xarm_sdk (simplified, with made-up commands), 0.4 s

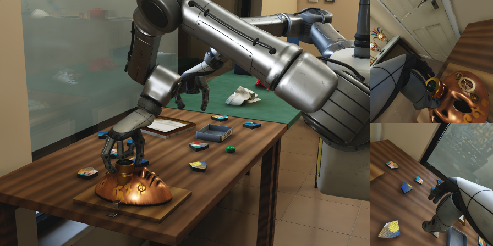R 562 -331 989, 0 0 -100, 100 -10 0, 58, tips 13 14 134, 26 88 135, 6 87 136, -11 43 72. L 615 33 912, 0 1 -100, -58 -81 0, 56, tips 13 -15 134, 26 -87 136, 7 -87 135, -11 -43 71. Base. Camera 46 1139 1389, 33 -90 -28, -94 -35 2
right.set_servo_cartesian([562.2, -331.4, 988.7, -180.0, 0.0, 84.5])
right.set_gripper_position(472)
right.move_thumb(12.6, 13.7, 133.6)
right.move_index(25.7, 87.8, 135.4)
right.move_middle(6.4, 87.3, 135.8)
right.move_ring(-10.8, 43.4, 71.6)
left.set_servo_cartesian([614.5, 32.6, 912.3, -179.8, 0.3, -35.5])
left.set_gripper_position(459)
left.move_thumb(12.7, -14.6, 133.9)
left.move_index(25.8, -87.0, 135.5)
left.move_middle(6.6, -86.6, 135.2)
left.move_ring(-11.2, -43.3, 71.5)
base.move(0.0, 0.0, 0.0)

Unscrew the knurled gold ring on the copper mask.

right.set_servo_cartesian([562.0, -330.9, 988.8, -180.0, 0.1, 84.5])
right.set_gripper_position(474)
right.move_thumb(13.0, 13.5, 133.6)
right.move_index(25.7, 87.9, 135.4)
right.move_ring(-10.8, 44.1, 71.2)
left.set_servo_cartesian([613.7, 31.8, 913.3, -180.0, 0.2, -58.0])
left.set_gripper_position(457)
left.move_thumb(13.1, -14.0, 134.0)
left.move_index(25.8, -86.8, 135.5)
left.move_middle(6.4, -87.3, 135.3)
left.move_ring(-11.2, -43.3, 71.2)
base.move(-0.2, 0.1, 0.0)
